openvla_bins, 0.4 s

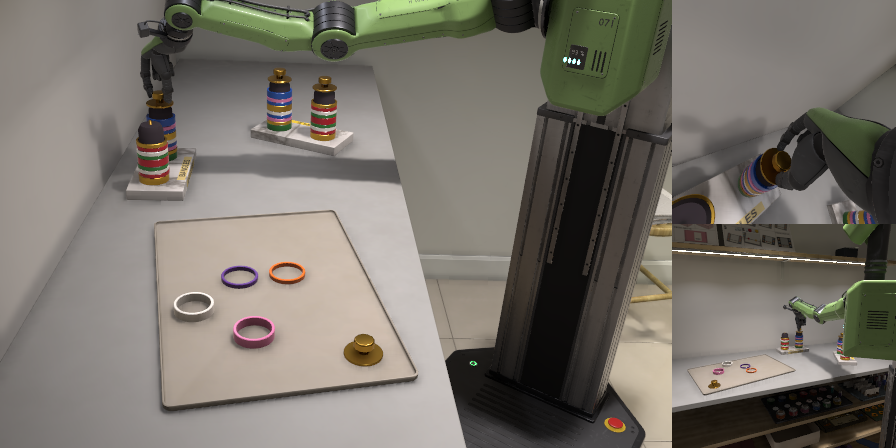R -363 -268 1507, -5 88 47, -59 -40 70, 18, tips 7 24 124, 23 69 126, 7 45 69, -10 41 62. Base. Camera 1450, 5 -88 -47

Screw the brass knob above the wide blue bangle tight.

128 128 128 128 128 128 0 134 141 127 125 114 125 128 128 128 128 128 128 128 128 128
